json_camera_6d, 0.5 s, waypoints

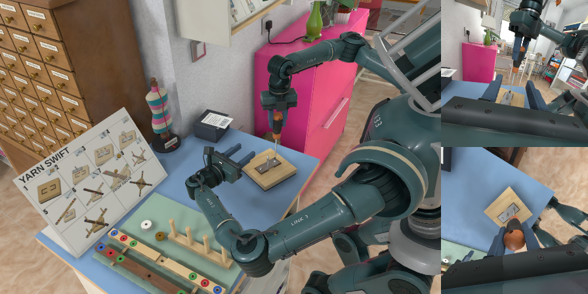R 193 -81 1171, 6 77 63, 99 -11 4, 33. L 78 14 1116, 70 -50 50, 71 42 -57, 50. Base. Camera 909, -6 -77 -64
{"right": {"position": [0.193, -0.081, 1.171], "rotation": [-0.100, -0.627, 0.772, 0.993, -0.111, 0.039], "gripper": 0.033}, "left": {"position": [0.078, 0.014, 1.116], "rotation": [-0.077, -0.757, -0.648, 0.705, 0.418, -0.572], "gripper": 0.050}, "base": [0.000, 0.000, 0.000]}

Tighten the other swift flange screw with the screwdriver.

{"right": {"position": [0.193, -0.082, 1.172], "rotation": [-0.931, -0.188, 0.314, 0.361, -0.607, 0.708], "gripper": 0.000}, "left": {"position": [0.078, 0.014, 1.116], "rotation": [-0.077, -0.757, -0.649, 0.705, 0.419, -0.572], "gripper": 0.050}, "base": [0.000, 0.000, 0.000]}
